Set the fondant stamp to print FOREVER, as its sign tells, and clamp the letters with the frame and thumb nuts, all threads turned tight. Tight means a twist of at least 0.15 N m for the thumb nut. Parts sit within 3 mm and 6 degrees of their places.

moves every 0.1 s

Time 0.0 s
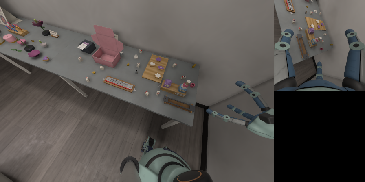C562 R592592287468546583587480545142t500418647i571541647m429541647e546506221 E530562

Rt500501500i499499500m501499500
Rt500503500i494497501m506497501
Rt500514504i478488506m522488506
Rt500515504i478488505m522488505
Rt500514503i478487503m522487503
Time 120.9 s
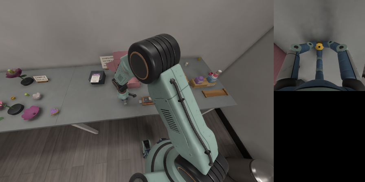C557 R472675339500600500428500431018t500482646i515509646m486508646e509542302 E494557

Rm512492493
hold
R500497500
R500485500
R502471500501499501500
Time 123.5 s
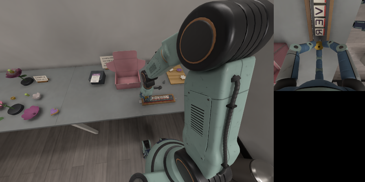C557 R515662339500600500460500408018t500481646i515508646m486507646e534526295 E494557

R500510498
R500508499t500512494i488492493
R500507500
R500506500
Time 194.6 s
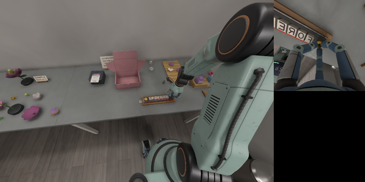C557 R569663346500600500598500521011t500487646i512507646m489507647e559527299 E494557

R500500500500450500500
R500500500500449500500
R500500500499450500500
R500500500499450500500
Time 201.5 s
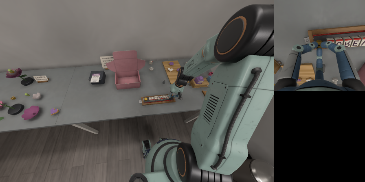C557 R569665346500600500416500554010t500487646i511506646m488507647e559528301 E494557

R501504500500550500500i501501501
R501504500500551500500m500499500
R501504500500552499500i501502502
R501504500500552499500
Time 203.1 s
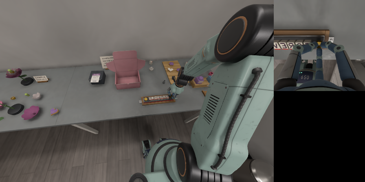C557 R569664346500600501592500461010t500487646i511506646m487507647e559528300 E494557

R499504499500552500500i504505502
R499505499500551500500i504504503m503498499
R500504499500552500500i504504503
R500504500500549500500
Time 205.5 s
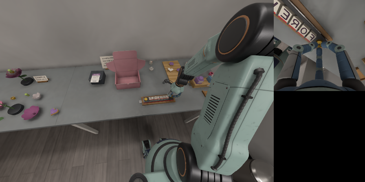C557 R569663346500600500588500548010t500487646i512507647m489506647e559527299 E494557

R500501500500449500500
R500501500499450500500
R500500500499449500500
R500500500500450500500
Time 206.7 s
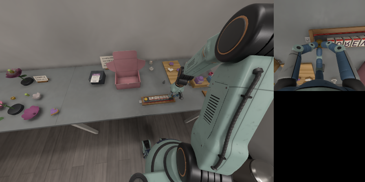C557 R569664346500600500410500544010t500487646i512507647m489506647e559528300 E494557

R500506500500520500500
R500504499500541500500
R500504499500549500500i499500500m498501501
R500504499499552500500m497501502
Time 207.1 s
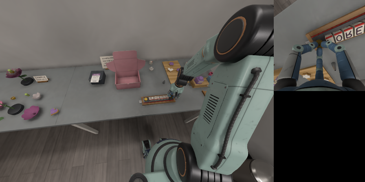C557 R569665346500600501441499581010t500487646i512506647m490506645e559528301 E494557

R500504499499552500500
R500504499500553500500m497501502
R500504499500552500500m496501502
R500504499500552500500i499501500m496501503
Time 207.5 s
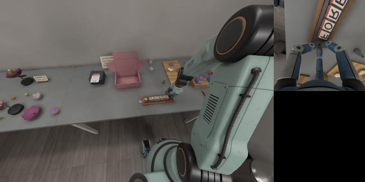C557 R569665346500600501513499599010t500487646i512506647m490506645e559528301 E494557

R500504499500553500500
R499504499500552501500
R499504499500552501500m495502503
R499504499500552500500
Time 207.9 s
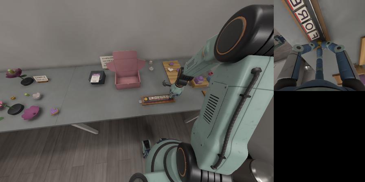C557 R569665346500600500579500562010t500487646i511507647m490507646e559528301 E494557

R499504500500553500500
R499504500500552500500m495501503
R500504500500551500500m495501503
R500504500500552500500
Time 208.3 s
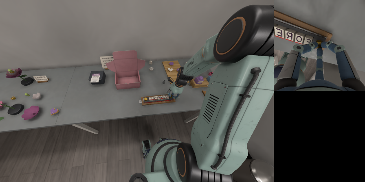C557 R569665346501600500599499488010t500487646i511507647m489507646e559528301 E494557

R499504500501552500500m494501503
R499504500501552500500
R499504500501552500500i500499500
R500504500501553500500m494500504
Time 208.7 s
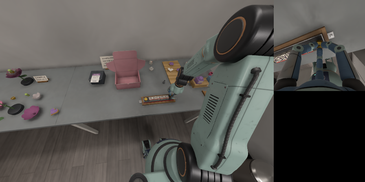C557 R569665346500600500563500422010t500487646i511507647m489507646e559528301 E494557

R500504500500552500500i500499500m493500504
R500504501500549500500
R499504501500531499500
R499504501500512499500m491499503
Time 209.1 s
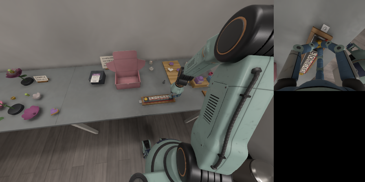C557 R569665346500600500504500400010t500487646i511506647m491509647e559528301 E494557

Rm491498503
R500504502501501500500m490497503
Rm489497503
hold
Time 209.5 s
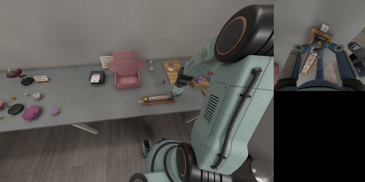C557 R569665346500600500503500400010t500487646i511506647m490509646e559528301 E494557

Rt500499500i501501500m488496503
R499500501m487496503
R499496501
R499493501m496499501
R500491500500497500500m500500499
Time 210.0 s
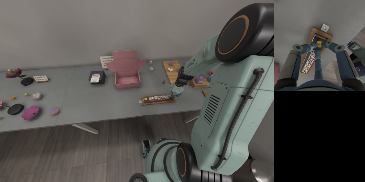C557 R569663346500600500502500400016t500486646i512507647m480505649e559527299 E494557

R500494500500479500500m505502499
R500498500500461500500m506502498
R500500500499453500500m505502499
R500500500499451500500
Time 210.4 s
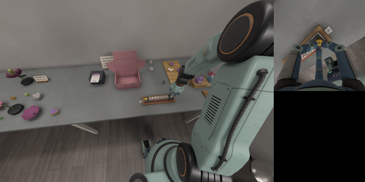C557 R569661346500600500550500413013t500486646i512507647m486507647e559526298 E494557

R500500500500450501500
R500500500500450501500
R501500500500450500500
R500500500500451500500
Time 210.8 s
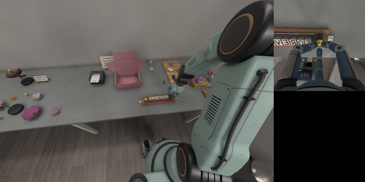C557 R569661346500600500596500472013t500486646i512507647m487508647e559526298 E494557

R500500500500451500500
R500501500500451500500
R500501500499451500500
R500500500499451501500
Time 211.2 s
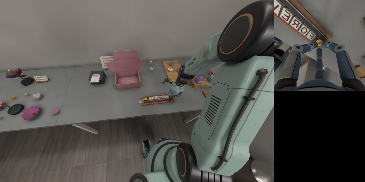C557 R569661346500600500590500544013t500486646i512507647m487508647e559526298 E494557

R500500500500451501500
R500500500500450500500
R500500500500449500500
R500500500500454500500
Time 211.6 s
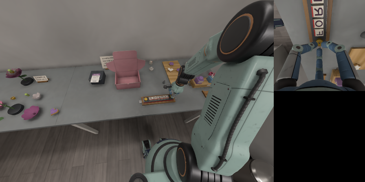C557 R569661346500600500534500594013t500486646i512507647m487508647e559526298 E494557

R500500500500472500500
R500500500
hold
hold
hold
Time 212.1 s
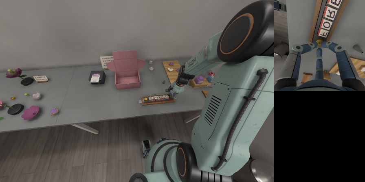C557 R569661346500600500510500599013t500486646i512507647m487508647e559526298 E494557

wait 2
R500503500
R499507501
R499509501
R500509501
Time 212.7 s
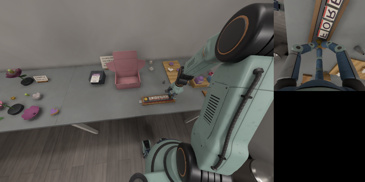C557 R569664346500600500510500599013t500486646i512507647m487508647e559528300 E494557

R500509500
R500510500
R500513500
R500516500499502500500
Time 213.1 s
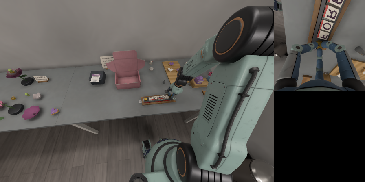C557 R569665347500600501510499599013t500487645i512508647m487508646e559529302 E494557

R500516500499515500500t500501500i496497498m503497499
R500516501500529501500t500503499i492495496m506495497
R500516501500536501500
R499515501500537500500t500503500m505494498
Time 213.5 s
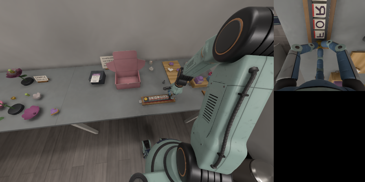C557 R569666347500600500545500589012t500487644i514505646m490509644e560529302 E494557

R499515501500537499500t500504500i489496496m505493498
R499515501500534500500t500504499i487496495m506493497
R499515501500522500500t500505499i486496495m507492497
Rt500506498i485496494m507491496
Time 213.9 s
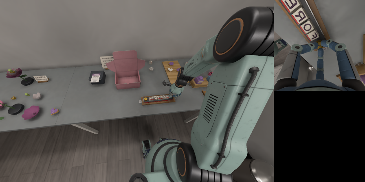C557 R569666347500600500579500561011t500488644i516504646m491510644e560529302 E494557

Rt500507498i483496493m508490495
Ri482495492m509490494
R499515502500503500500t500508497i481494492m510489494
R499515502500513500500t500509497i480494491m511488493
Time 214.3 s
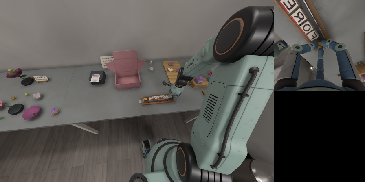C557 R569666347500600501581500559011t500488644i516503646m492510644e560529302 E494557

R499515502499524500500t500510496i479493490m512488492
R499515502499529499500i478494489m512487491
R499515502500528499500t500511495i476493488m513486490
R499515502500518500500t500512494i476492487m515486489
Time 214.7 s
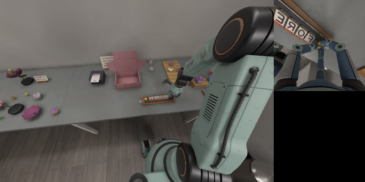C557 R569666347500600500597500525011t500488644i516503646m492511644e560529302 E494557

R499515502500507500500t500513494i475492487m516485489
Ri474491486m517485488
Rt500514493i473490485m518484487
Rt500515492i472490483m519483486
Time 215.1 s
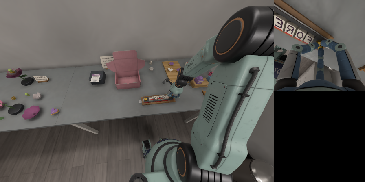C557 R569666347500600501598500519011t500488644i516503646m492511644e560529302 E494557

R500515502499504500500
R500515502499513500500t500517491i471489482m520483484
R500515502499522500500i470488481m521482484
R500515502499526499500t500518490i469488480m522482482
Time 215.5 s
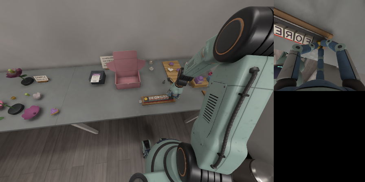C557 R569666347499600500600501497011t500488644i516503646m492510644e560529302 E494557

R500515502500522499500i468488479m523481482
R500515502500513500500t500519489i467487478m524481481
Rt500520489i466486477m525480480
Rt500521488i466486476m525480479
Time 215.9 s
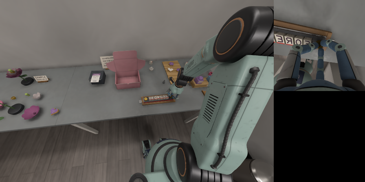C557 R569666347500600501598500481011t500489644i516503646m492511644e560529302 E494557

hold
hold
R500515502499507500500
R500515502499518500500
R500515502499525500500
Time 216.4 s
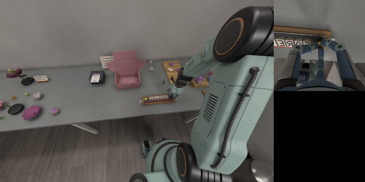C557 R569666347500600501593501464011t500489644i516503646m492511644e560529302 E494557

R500515502499527500500
R500515502499520500500
hold
Rt500520489i467487477m524480480
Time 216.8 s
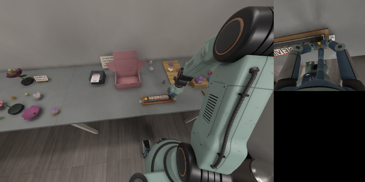C557 R569666347500600501583501444011t500489644i516503646m492511644e560529302 E494557

R501515502499501500500
hold
hold
R501515501500511500500
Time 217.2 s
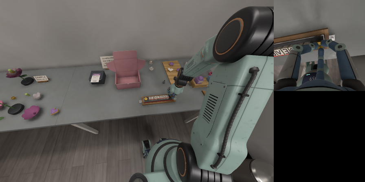C557 R569666347500600501581501442011t500489644i516503646m492511644e560529302 E494557

R501515501500522500500t500519489i468487478m523481481
R501515502499526500500
R501515502499525500500i468488479
R501515501499516500500t500518490
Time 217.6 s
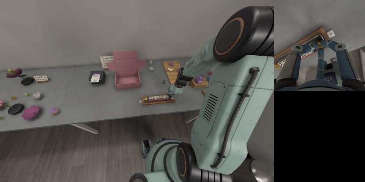C557 R569666347500600501557501418011t500489644i516503646m492511644e560529302 E494557

hold
hold
hold
R501515501499511500500
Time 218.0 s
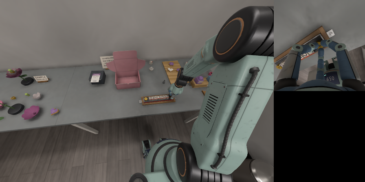C557 R569666347500600501553501415011t500489644i516503646m492511644e560529302 E494557

R501515501499522500500
R501515501499526500500
R501515501499525500500
R501515501499516500500
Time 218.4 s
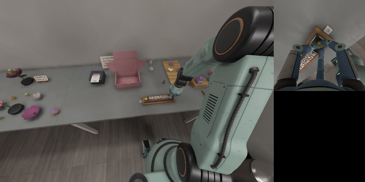C557 R569666347501600501521501402011t500489644i516503646m492511644e560529302 E494557

hold
hold
hold
hold
R501515500499510501500m522481482
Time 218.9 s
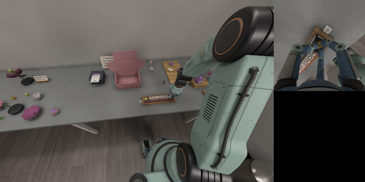C557 R569666347501600501519501402011t500489644i516503646m492511644e559529302 E494557

R501515500499517501500
R501515500499513500500
hold
hold
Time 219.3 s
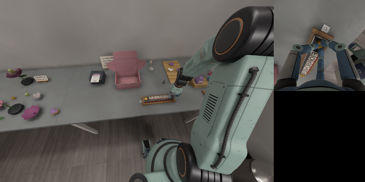C557 R569666347501600501503501400011t500489644i516503646m492511644e559529302 E494557

hold
R501508500499489501500
R501502500499477501500
R500500500499468500500
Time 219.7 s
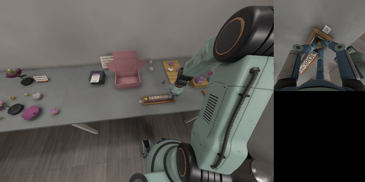C557 R569665346500600500519500402010t500488645i514504646m490509645e559529301 E494557

R500500500500464500500t500517490i472488481m522483483
R499501500500476501500t500515491i477488484m522486485
R499501500500491500500t500513493i481489487m520489488
Rt500511494i484490489m518491489
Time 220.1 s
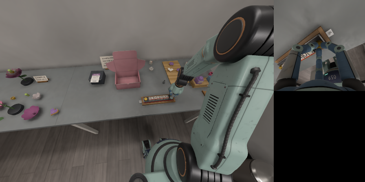C557 R569665346500600500551500414010t500488645i510507646m487506646e559529301 E494557

R499501500500499500500t500510495i486491491m516492491
Rt500508496i487492492m514493492
Ri488492493m513494493
R499501500500499500500t500507496i489493493m512494493
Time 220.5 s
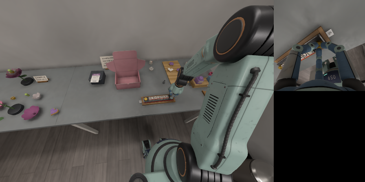C557 R569665346500600500552500414010t500488645i510507646m487506646e559529301 E494557

R499501500500495500500t500503498i494495495m508497495
R499500500500491500500t500495500i503500499m500502499
R499497500t500490502i509504501m494505501
R500494501t500490502i510504501m492506501
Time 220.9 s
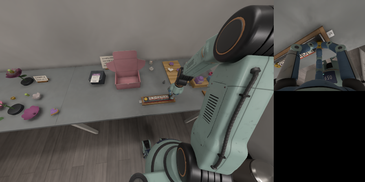C557 R569665346500600500559500419016t500483645i513508645m486508645e559528300 E494557

R500492500
R500491499i503502500m497502500
R500494499500499500500
hold
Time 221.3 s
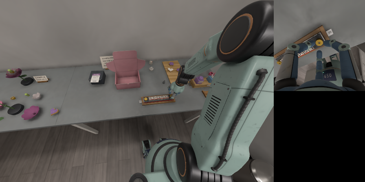C557 R569661346500600500559500419030t500477647i520511646m480512646e559526298 E494557

hold
hold
hold
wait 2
R500500500500478500500t500505500i496498500m503498500
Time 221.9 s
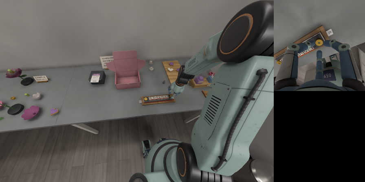C557 R569661346500600500563500422030t500477647i520512646m480512646e559526298 E494557

R500500500500456500500
R500500500500448501500t500505500i496498500m503498500
R500501500500447501500t500505500i496497500m504498500
R500501500500447500500i496497500
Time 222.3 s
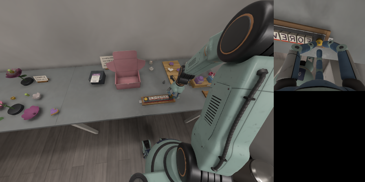C557 R569662346500600500599500490018t500484647i515509647m484509646e559526298 E494557

R500500500500447500500t500502500m504498500
R500500500499447500500t500503499i496498499m503498499
R500500500499447500500t500508496i491495495m509495495
R500500500500448500500t500499500i501500500m501500500
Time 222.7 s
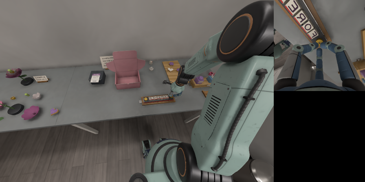C557 R569661346500600500576500565004t500490644i508505644m490506644e559527298 E494557

R500500500500448501500
R500500500499447501500t500496502
R500500500500448500500
R500500500500447500500m499500501
